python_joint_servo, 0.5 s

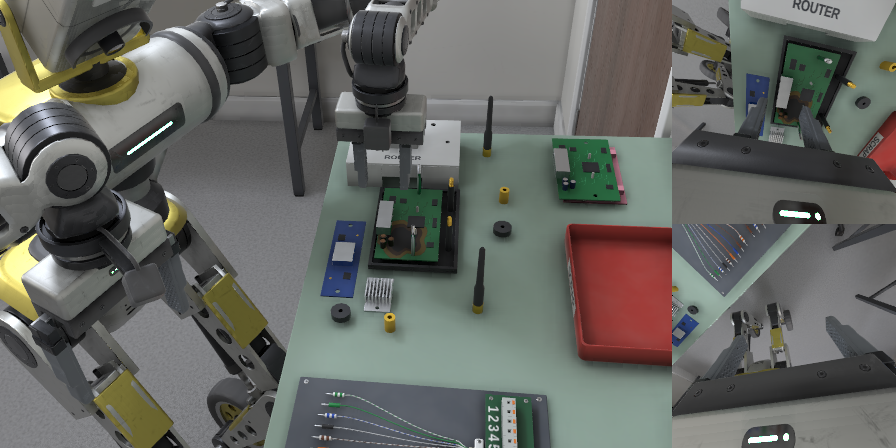R joints 131 60 -95 124 -56 103 -113, 301 -221 213, 0 0 -100, 0 -100 0, 110. L joints 95 66 -79 137 -77 99 6, 293 221 95, 0 0 -100, 92 40 0, 46. Torso joints 285. Base. Camera 733 -459 725, -46 60 -66, 82 56 -7
right.servo_j([2.281, 1.049, -1.664, 2.163, -0.977, 1.799, -1.974])
right.gripper.move(0.110)
left.servo_j([1.659, 1.155, -1.381, 2.394, -1.349, 1.722, 0.100])
left.gripper.move(0.046)
torso.move(0.285)
base.move(0.000, 0.000, 0.000)

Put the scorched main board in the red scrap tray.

left.servo_j([1.651, 1.155, -1.387, 2.396, -1.361, 1.718, 0.140])
